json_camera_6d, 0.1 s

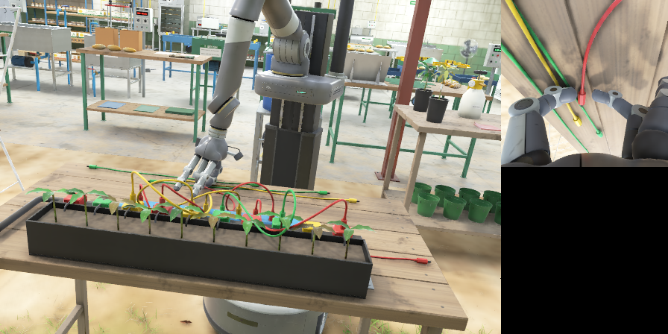R -153 65 1428, -25 93 26, -39 15 -91, 24, tips 0 -25 159, 30 125 157, 0 23 160, -30 125 157. Base. Camera 572, 9 -94 -34
{"arm": {"position": [-0.153, 0.065, 1.428], "rotation": [0.886, 0.330, -0.325, -0.390, 0.153, -0.908], "gripper": 0.024, "thumb": [0.000, -0.025, 0.159], "index": [0.030, 0.125, 0.157], "middle": [0.000, 0.023, 0.160], "ring": [-0.030, 0.125, 0.157]}, "base": [0.000, 0.000, 0.000]}

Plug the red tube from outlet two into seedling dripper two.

{"arm": {"position": [-0.154, 0.070, 1.428], "rotation": [0.894, 0.302, -0.332, -0.384, 0.130, -0.914], "gripper": 0.026, "thumb": [0.000, -0.026, 0.161], "index": [0.030, 0.125, 0.157], "middle": [0.000, 0.022, 0.160], "ring": [-0.030, 0.125, 0.157]}, "base": [0.000, 0.000, 0.000]}
